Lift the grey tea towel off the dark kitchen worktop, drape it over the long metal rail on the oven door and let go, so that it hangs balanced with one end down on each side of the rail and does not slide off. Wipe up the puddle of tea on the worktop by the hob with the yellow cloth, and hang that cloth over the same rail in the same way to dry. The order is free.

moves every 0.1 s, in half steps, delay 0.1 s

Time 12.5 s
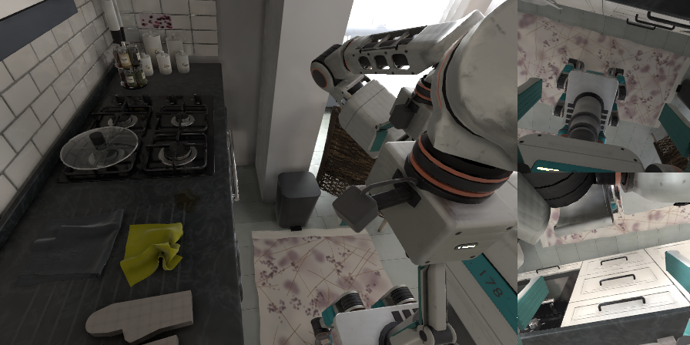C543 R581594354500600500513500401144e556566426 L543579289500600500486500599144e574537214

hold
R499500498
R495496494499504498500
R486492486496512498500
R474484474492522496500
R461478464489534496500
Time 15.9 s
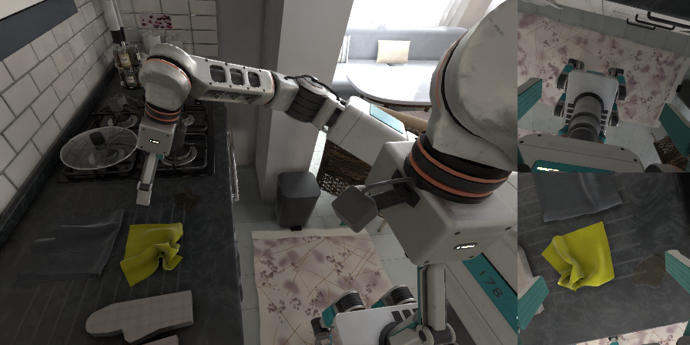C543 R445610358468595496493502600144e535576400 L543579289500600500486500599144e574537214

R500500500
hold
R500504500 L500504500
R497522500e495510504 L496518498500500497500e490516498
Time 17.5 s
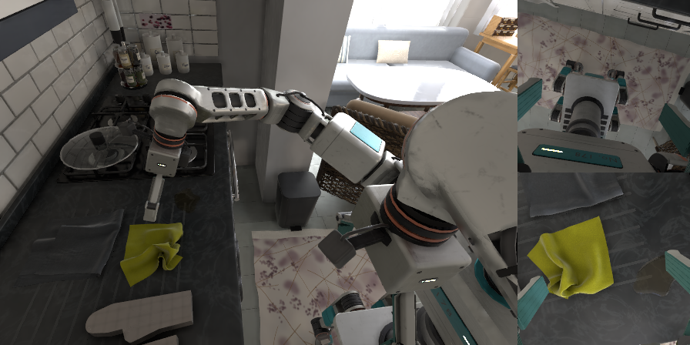C543 R445624358467594496492502600144e531590408 L544594289499600500486500599144e566553211

hold
R497522497501500494477
R499534493501500489460
R496566488502500478460
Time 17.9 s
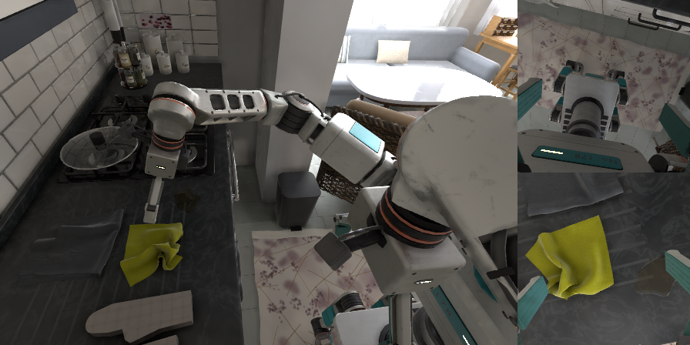C543 R445628358470595496492502600137e530591407 L543595289500600500486500599144e565553211

R489590483503500472460
R491590482503500472460
R495576484504500476460
R498560488503500482460
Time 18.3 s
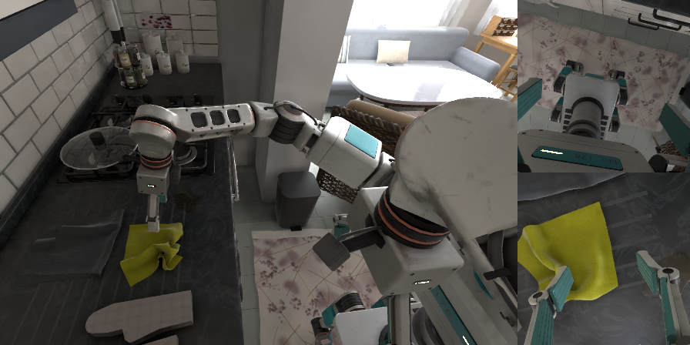C543 R443642355485599498493501600064e524595398 L543595289500600500486500599144e565553211

R497548490502500486476
R498534494501500492500
hold
hold
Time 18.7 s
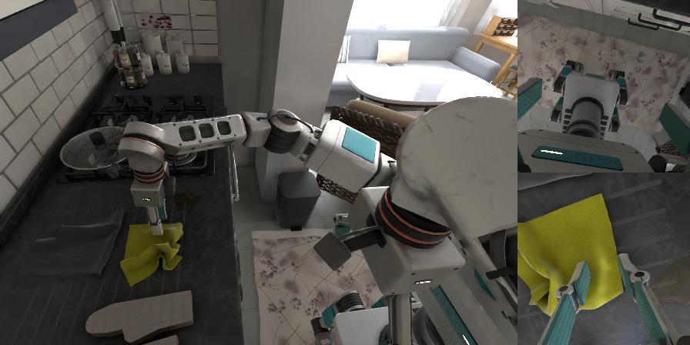C543 R443648354492600498493501600040e522597393 L542595289500600500486500599144e565553211

hold
hold
hold
hold
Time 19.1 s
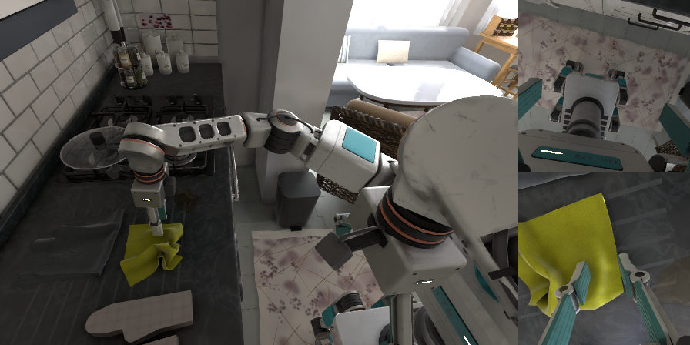C543 R443648354492600499493501600040e522597393 L542595289500600500486500599144e565553211

R500498500
hold
R498500501
hold
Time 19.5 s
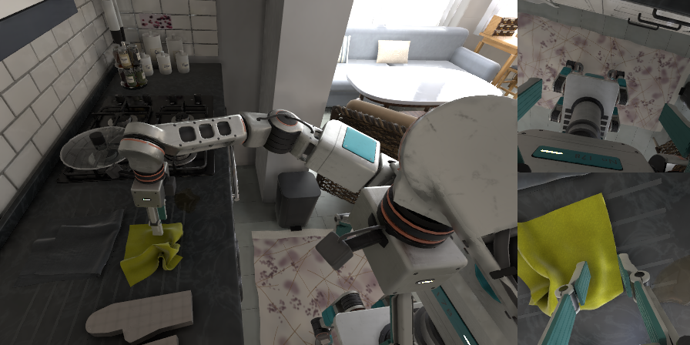C543 R443648354491600498493501600040e522597393 L542595289500600500486500599144e565553211

hold
hold
hold
hold
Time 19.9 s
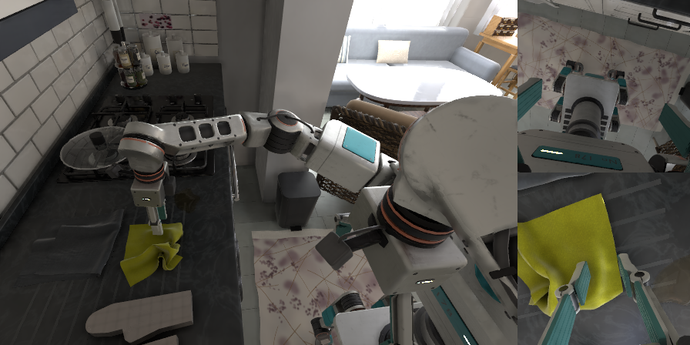C543 R443648354491600498493501600040e522597393 L543595289500600500486500599144e565553211

R500504500
R500508500
R500512500
R500514500
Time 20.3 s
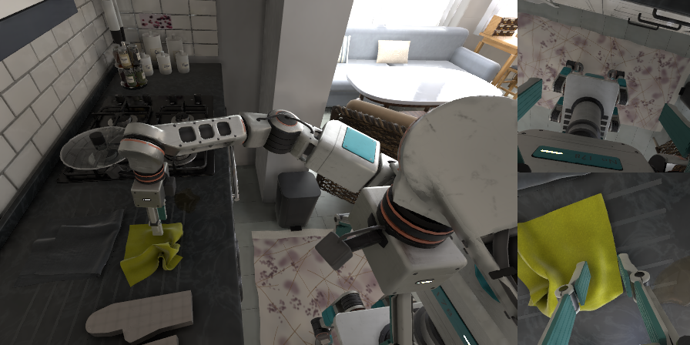C543 R443649354491600499493501600040e522598394 L543595289500600500486500599144e565553211

R500514500
R500514500
R500514500
R500516500
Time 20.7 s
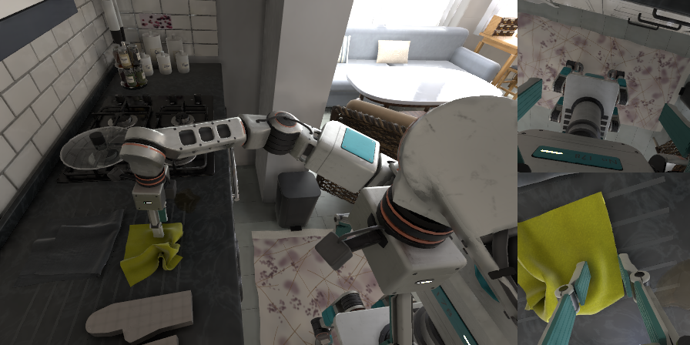C543 R443651354491600499493501600040e522599394 L543595289500600500486500599144e565553211

R500516500
R500516500
R500516500
R500500500
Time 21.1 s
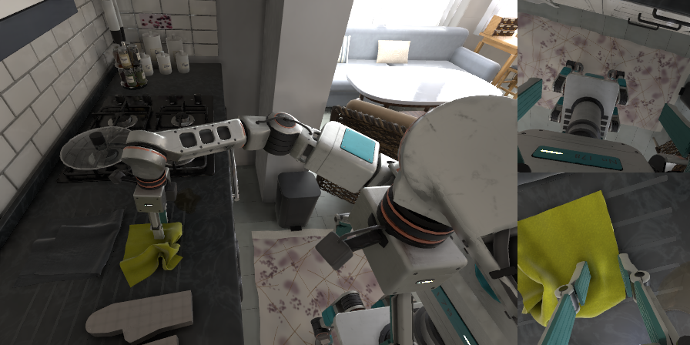C543 R443653354491600499493501600040e522600395 L543595289500600500486500599144e565553211

hold
hold
hold
hold
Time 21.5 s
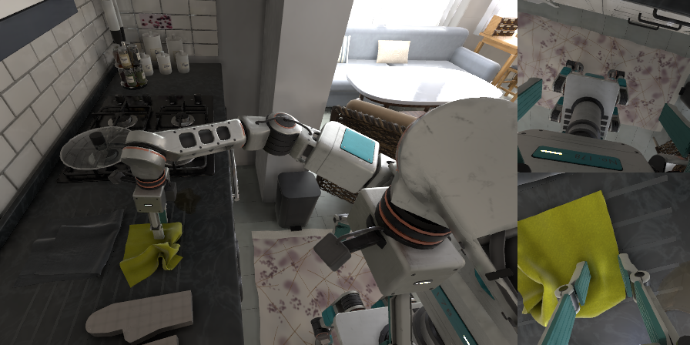C543 R443653354491600499493501600040e522600394 L543595289500600500486500599144e565553211

hold
R500504500500500500495
R500506500500500500490
R503506500502500499490
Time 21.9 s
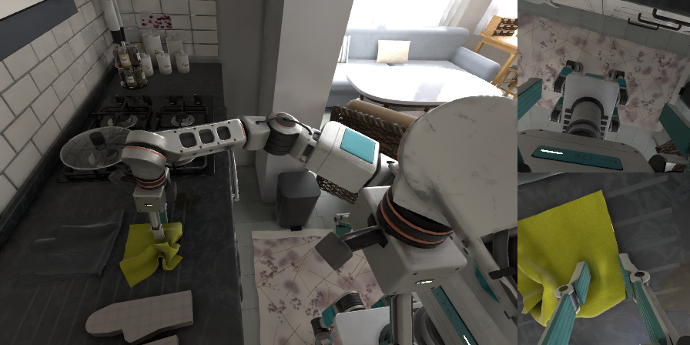C543 R443653354491600499493501600036e522600395 L543595289500600500486500599144e565553211

R504506502500500497490
R506506501499500498490
R506504501500500500490
R506504501500500500490
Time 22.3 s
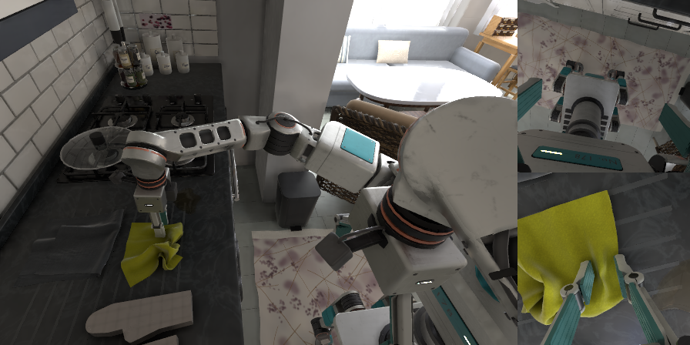C543 R443653354492600499493501600020e522600395 L543595289500600500486500599144e565553211

R507502499500500500490
R507502499500500500490
R506498501500500500495
R503498500500500500495
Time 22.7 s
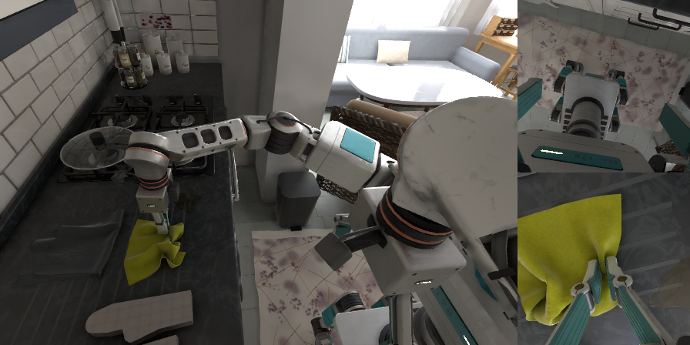C543 R445653354492600499493500600004e522600396 L543595289500600500486500599144e565553211

hold
hold
hold
R503500516500498500500
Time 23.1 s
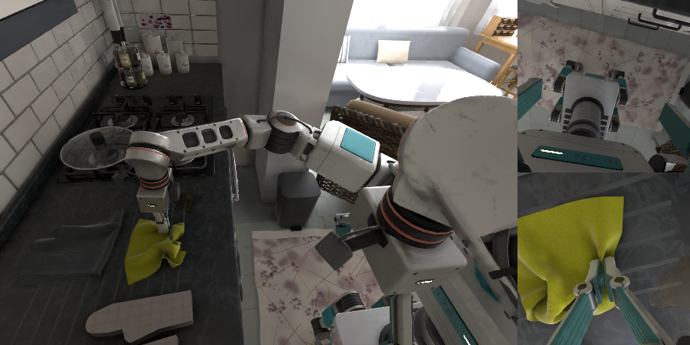C543 R445653354492600499493500600004e522600396 L543595289500600500486500599144e565553211

R503500536499496498490
R503500562500496497500
R504500579500494497500
R504500589500494497500
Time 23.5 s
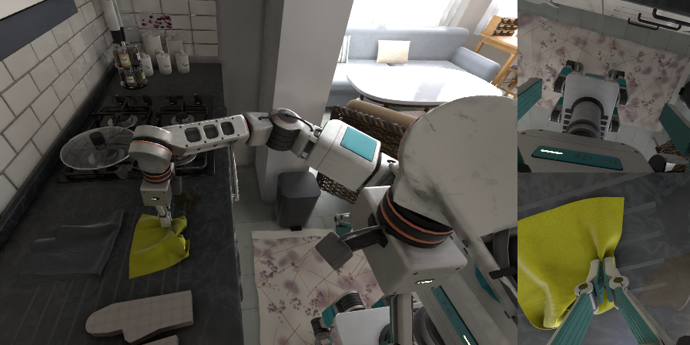C543 R445653364493600499490500600002e524599401 L543595289500600500486500599144e565553211

R505500593500494497500
R504502594502494496500
R501502594501494494500
R498502594
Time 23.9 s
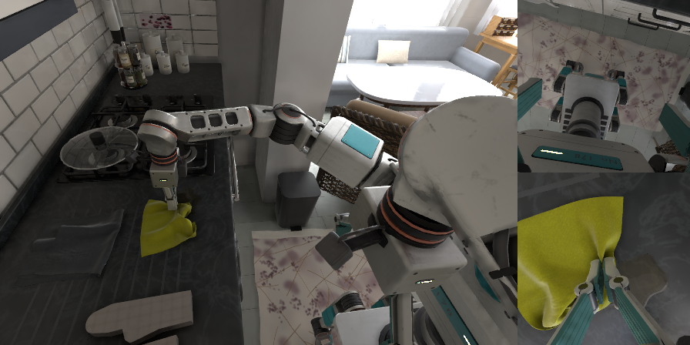C543 R446653378495600499487501599002e527599408 L543595289500600500486500599144e565553211

R501500594502498496500
R514500588
R531500580502500499500
R556500560
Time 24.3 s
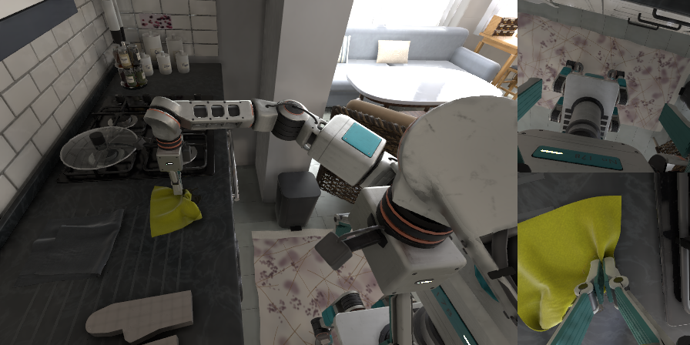C543 R448653392496600499486500599002e531599414 L542595289500600500486500599144e565553211

R573500536
R578500501
R573500470
R553502442
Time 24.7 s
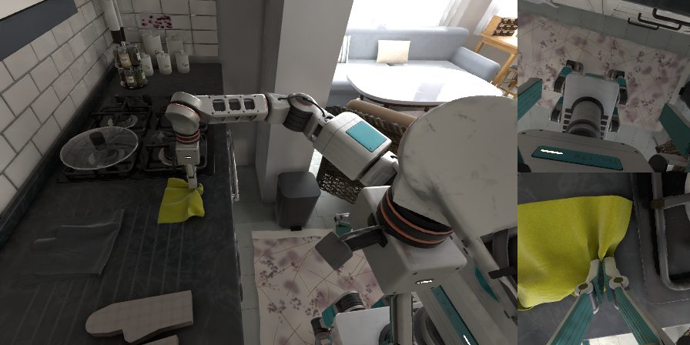C543 R460653395496600499486500599002e540600426 L543595289500600500486500599144e565553211

R528502423
R493502421
R462502428
R436500452
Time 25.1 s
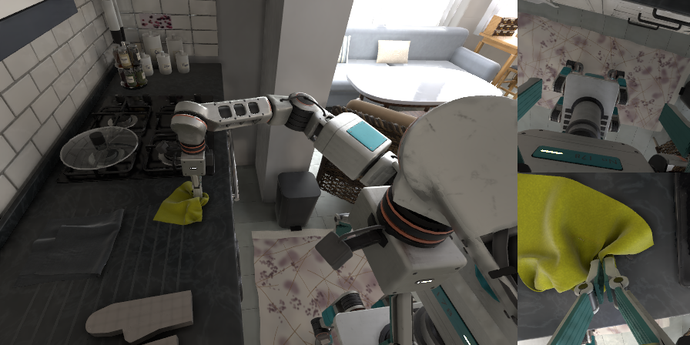C543 R461653383497600499486500599002e537599422 L543595289500600500486500599144e565553211

R421500481
R423500519
R435500547
R462500571
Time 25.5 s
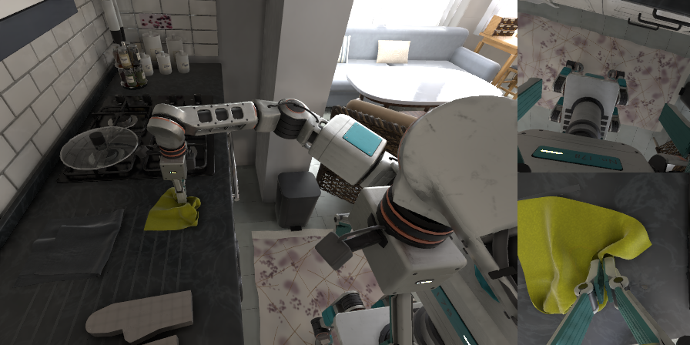C543 R449653383498600499486501599002e529599411 L542595289500600500486500599144e565553211

R491500582
R525500580
R548500566
R544502542
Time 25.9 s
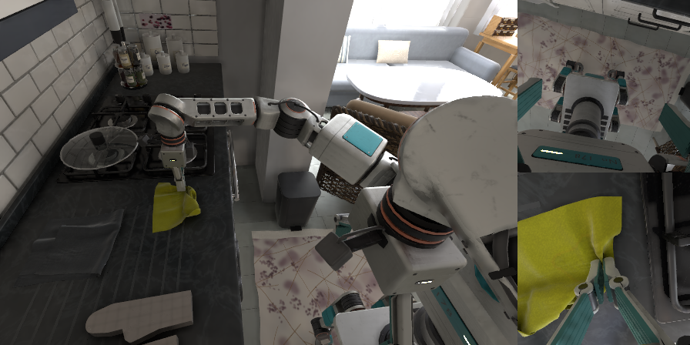C543 R450653396496600499486500599002e533599418 L542595289500600500486500599144e565553211

R526502520
hold
hold
R501500502
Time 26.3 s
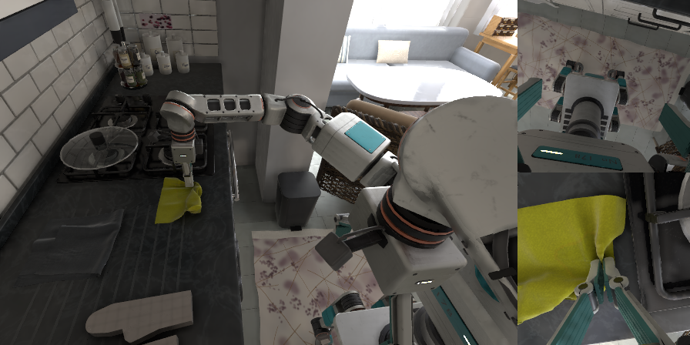C543 R454653398497600499486500599002e536599422 L542595289500600500486500599144e565553211

hold
R503478507500506503500
R506436521498514510500
R512396534495522517500
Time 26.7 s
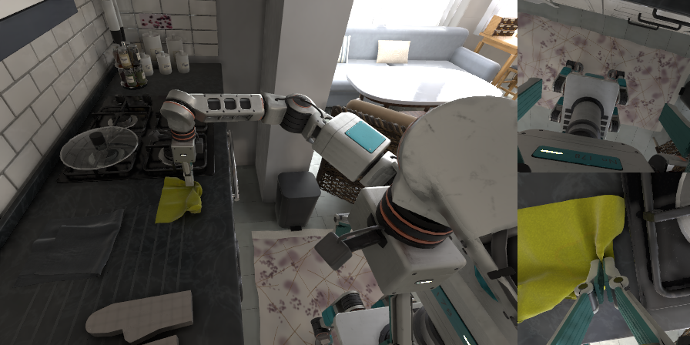C543 R454650399495600499489500599002e537598423 L542595289500600500486500599144e565553211

R517374543493528521500
R523380548492530522500
R525398557489534524500
R531420565487534526500
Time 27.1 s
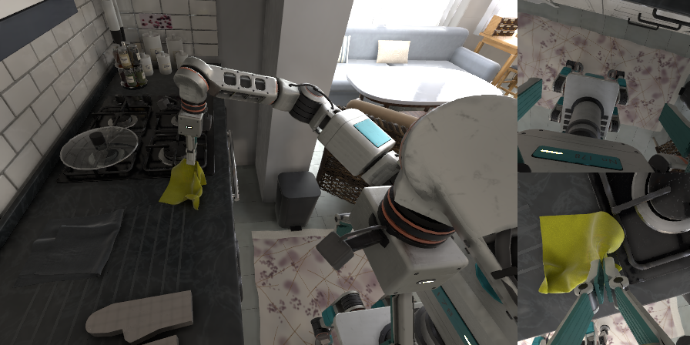C543 R457630407482598497506504600002e546593430 L542595289500600500486500599144e565553211

R538438572487534528500
R542454574487534528500
R540468576488534530500
R541480577487534528500
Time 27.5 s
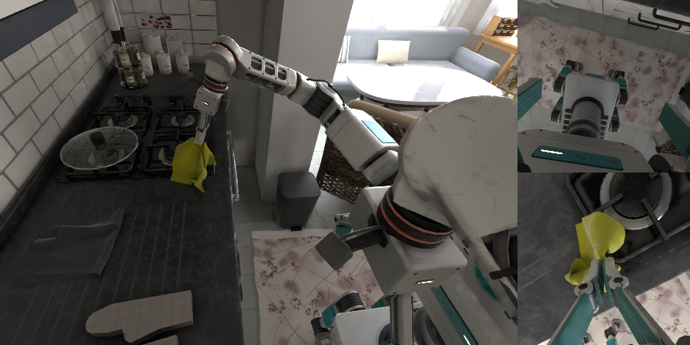C543 R464621419464593495524514596002e560598442 L543595289500600500486500599144e565553211

R543488579485534530500
R544490577485534530500
R545492579487534531500
R543494579487532531500
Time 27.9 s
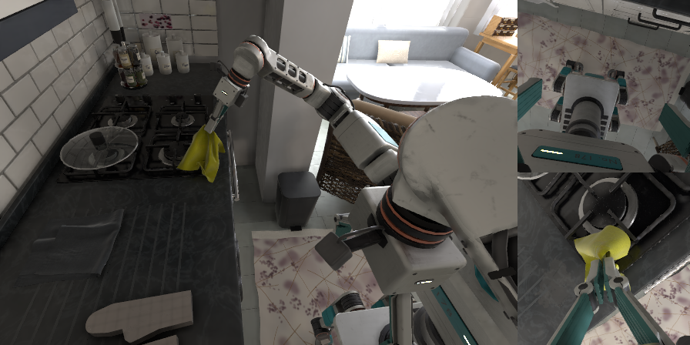C543 R471619432448585497538527588002e575608452 L543595289500600500486500599144e565553211

R544494580487532531500
R544494580485532530500
R545494582485534530500
R543496583485534530500
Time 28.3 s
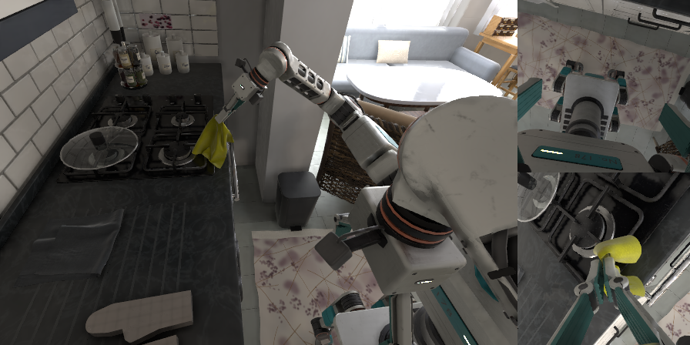C543 R479618445433574502548541578002e590618457 L543595289500600500486500599144e565553211

R543498586487534528500
R541504590486536527500e575560504
R538510595483536524500e567560500 Le498502501
R533520605480538523500
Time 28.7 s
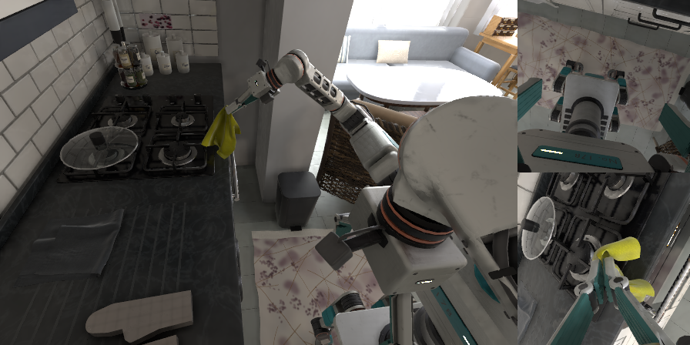C543 R486619460423563511554555563002e603627458 L543595289500600500486500599144e565554211

R526526612479538519500
R522540621478538515500
R514552622476536509500
R505564624476534502500
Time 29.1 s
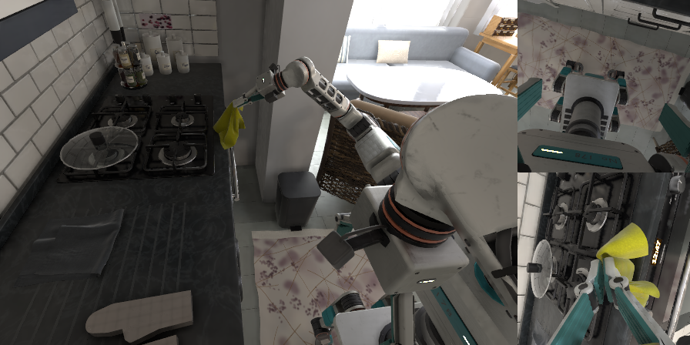C543 R490624479421558520560568543002e611634457 L543595289500600500486500599144e565554211

R499568624475532497500
R494572620475530494500
R487576615475528494500
R479580599478524495500
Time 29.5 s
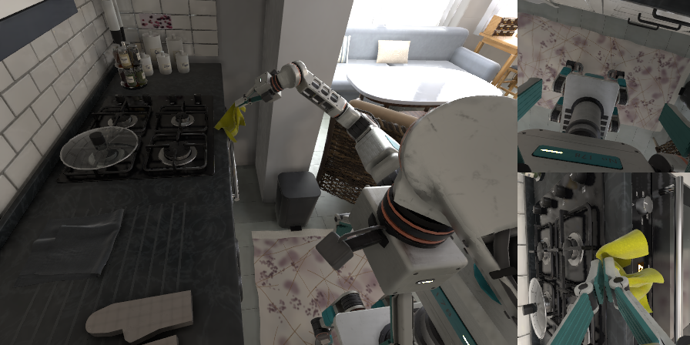C543 R489638502426563524567571519002e609632458 L543595289500600500486500599144e565553211

R472580577483520501500
R465574549488512504500e476502499 Le498500501
R462564523492508509500
R464548506496502511500
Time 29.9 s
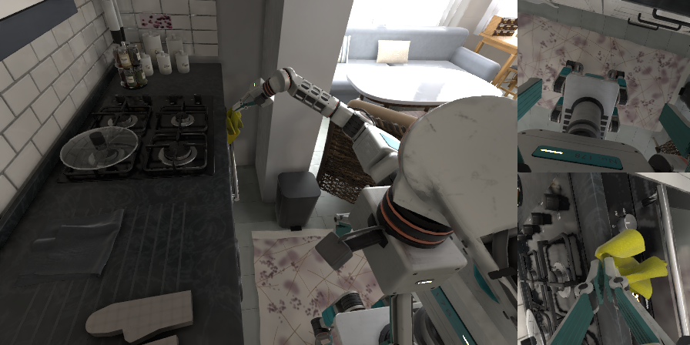C543 R484649510427564524567574509002e604631458 L543595289500600500486500599144e565554211

R472538497
R482524497501500507500
hold
R496506498
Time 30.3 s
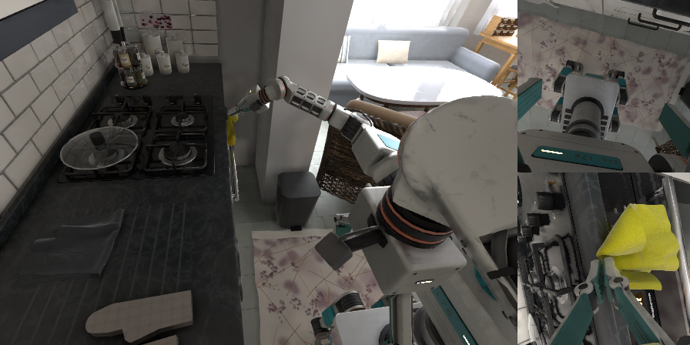C543 R480654509424561524564576509002e604632458 L542595289500600500486500599144e565554211

hold
hold
hold
hold
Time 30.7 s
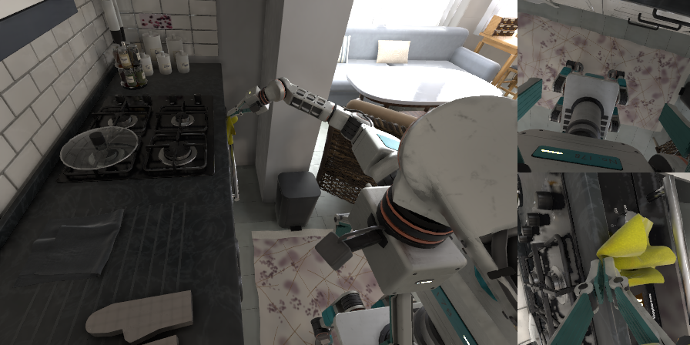C543 R480654509424560524564577509002e604632458 L543595289500600500486500599144e565554211

hold
hold
hold
hold
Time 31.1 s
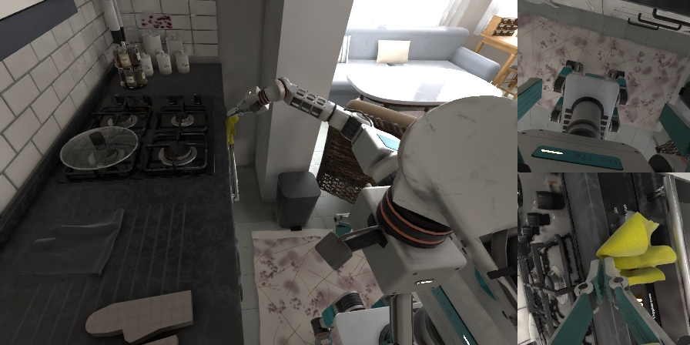C543 R480654509424560524564577509002e604632458 L543595289500600500486500599144e565554211

hold
hold
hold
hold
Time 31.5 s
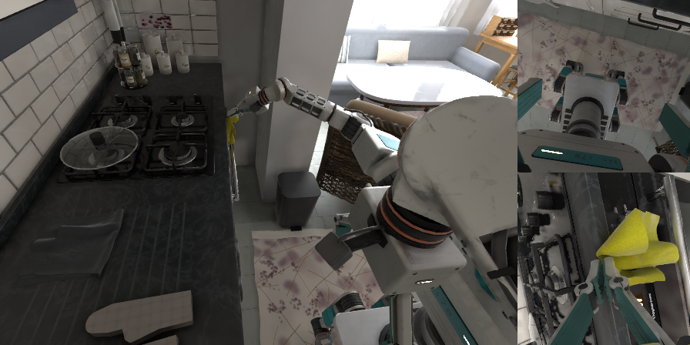C543 R480654509424560524564577509002e604632458 L543595289500600500486500599144e565554211

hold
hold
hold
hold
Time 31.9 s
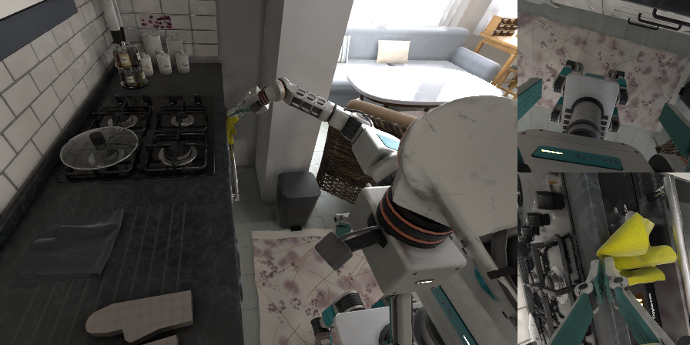C543 R480654509424560524564577509002e604632458 L543595289500600500486500599144e565554211

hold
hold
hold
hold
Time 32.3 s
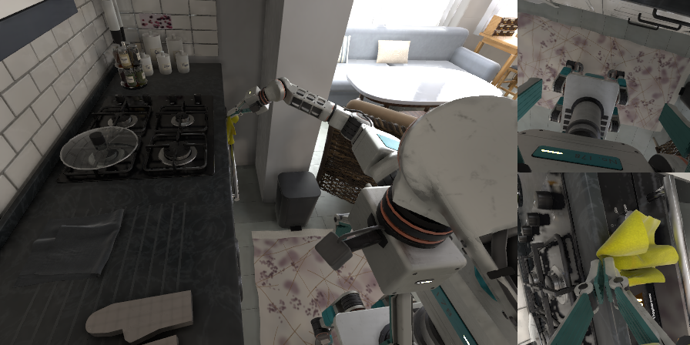C543 R480654509424560524564577509002e604632458 L543595289500600500486500599144e565554211

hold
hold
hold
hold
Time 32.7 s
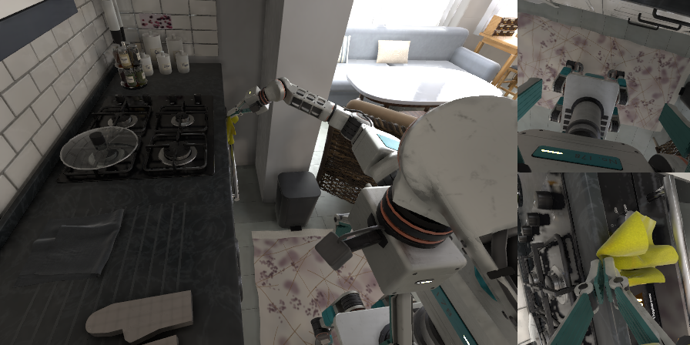C543 R480654509424560524564577509002e604632458 L543595289500600500486500599144e565554211

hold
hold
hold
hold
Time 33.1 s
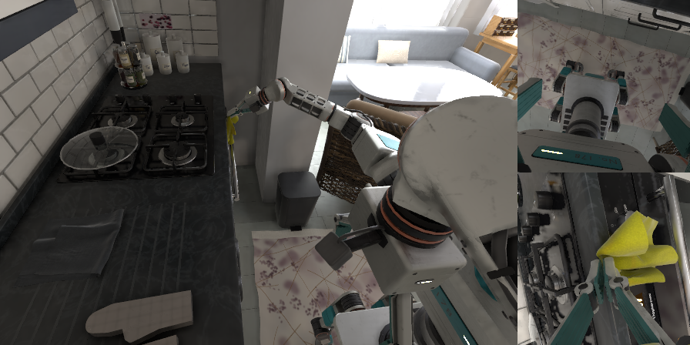C543 R480654509424560524564577509002e604632458 L543595289500600500486500599144e565554211

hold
R500512500
R500524500
R500540500e508498501
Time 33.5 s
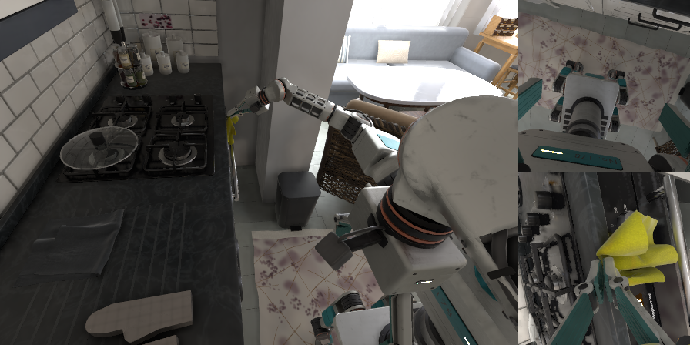C543 R480655509424561524564576509002e604632458 L543595289500600500486500599144e565554211

R500548500
R499554498
R496556498
R488556497
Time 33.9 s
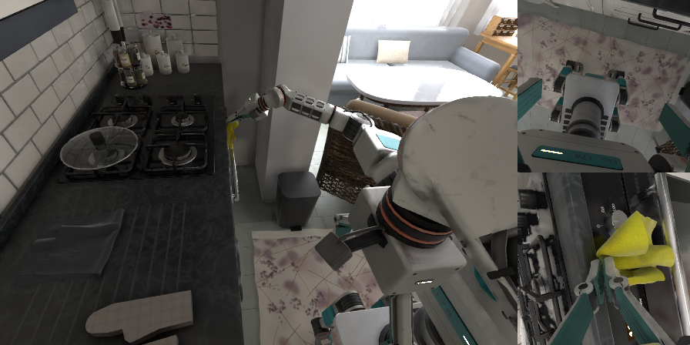C543 R479665509424561524564577509002e605632458 L543595289500600500486500599144e565554211

R479554496
R476554496
R478556498
R486562498
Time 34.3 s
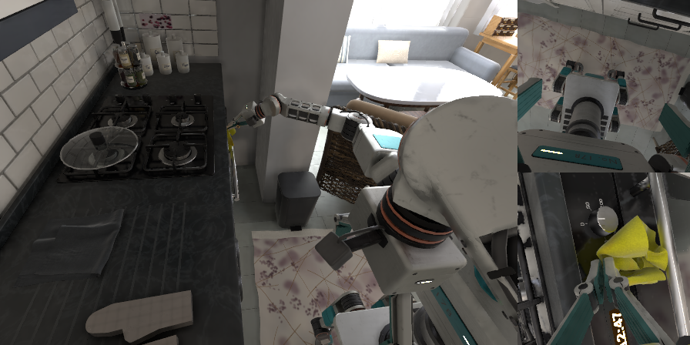C543 R476673509424560524564577509002e603631458 L543595289500600500486500599144e565554211

R494566499e484486503
R500570500e490484500
R506568501e488484502
R518558503e501494502
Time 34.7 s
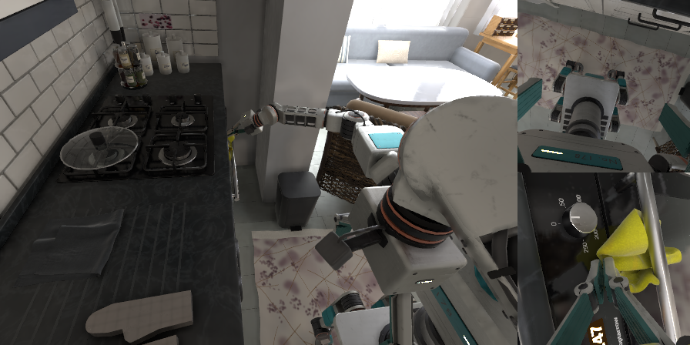C543 R475684508424560524564577509002e600629458 L543595289500600500486500599144e565554211

R535546505e524502501
R549528507
R557516508
R557516508
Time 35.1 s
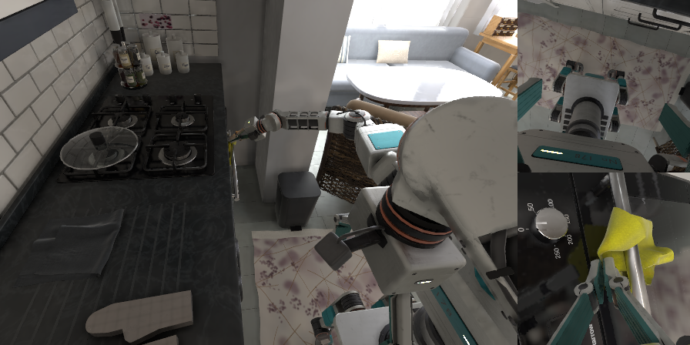C543 R483690510424560524564577509002e605630458 L542595289500600500486500599144e565554211

R555526507
R543542506
R531552503
R512552503e499518496
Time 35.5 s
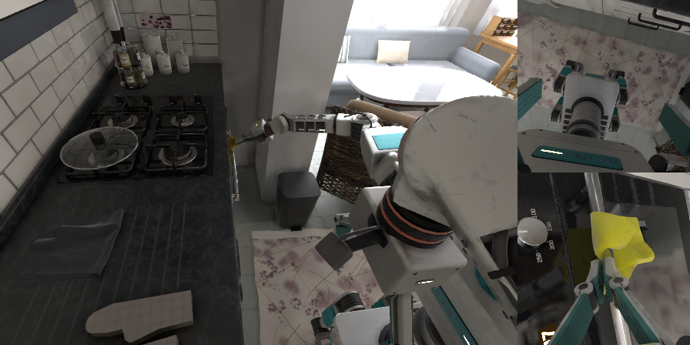C543 R490696510424560524564577509002e611632458 L543595289500600500486500599144e565554211

R500548500
R492536499
R489528499
R492516499
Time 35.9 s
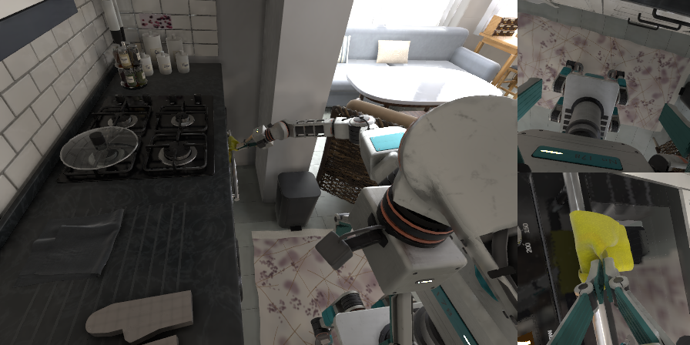C543 R489703510424560524564577509002e609634457 L543595289500600500486500599144e565554211

hold
hold
hold
hold
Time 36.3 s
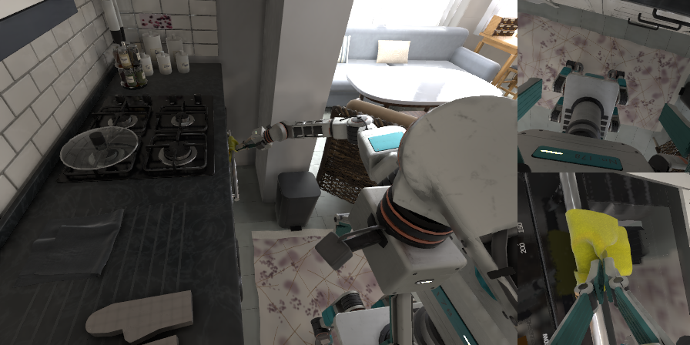C543 R489704510424560524564577509002e608634457 L543595289500600500486500599144e565554211

hold
hold
hold
hold
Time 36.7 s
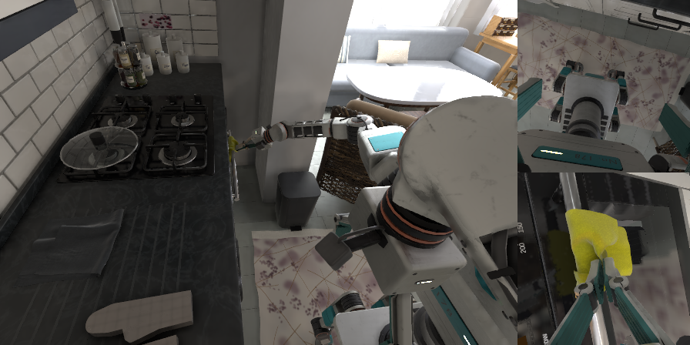C543 R489704510424560524564577509002e608634457 L543595289500600500486500599144e565554211

hold
hold
hold
hold
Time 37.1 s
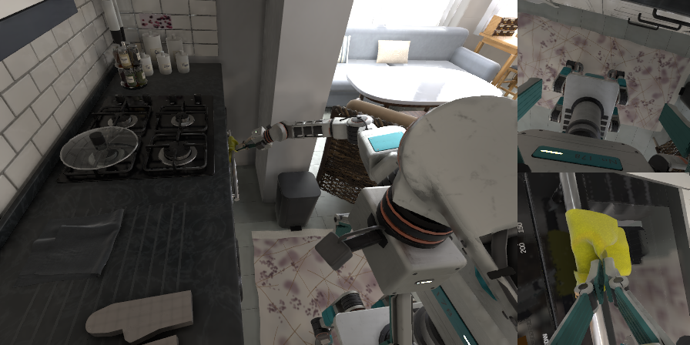C543 R489704510424560524564577509002e608634457 L543595289500600500486500599144e565554211

hold
hold
hold
hold
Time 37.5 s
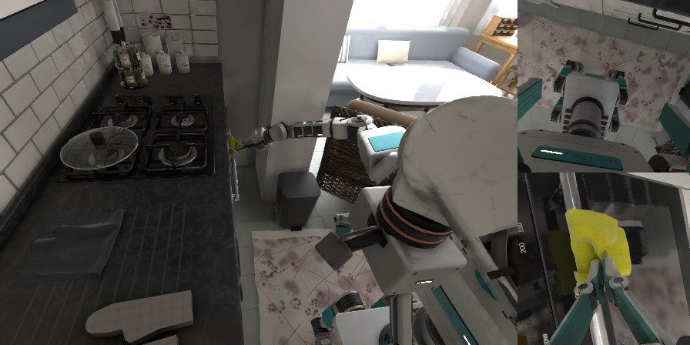C543 R489704510424560524564577509002e608634457 L543595289500600500486500599144e565554211

hold
R500508500
R504516502500500500529
R517520502
